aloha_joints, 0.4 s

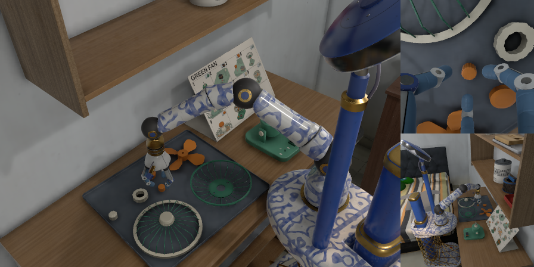R joints -25 55 34 71 -30 64 48, 481 394 55, -1 0 -100, 98 21 -1, 48, tips 0 -32 147, 28 16 147, -27 16 147. Torso joints 525. Base. Camera -500 849 1190, 64 -41 -65, -58 -82 -4
[-0.428, 0.959, 0.589, 1.231, -0.524, 1.110, 0.835, 0.34, 0.000, -0.032, 0.147, 0.028, 0.016, 0.147, -0.027, 0.016, 0.147, 0.525, 0.000, 0.000, 0.000]

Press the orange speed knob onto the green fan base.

[-0.432, 0.966, 0.583, 1.232, -0.528, 1.101, 0.838, 0.34, 0.000, -0.031, 0.147, 0.028, 0.016, 0.147, -0.027, 0.016, 0.147, 0.525, 0.000, 0.000, 0.000]
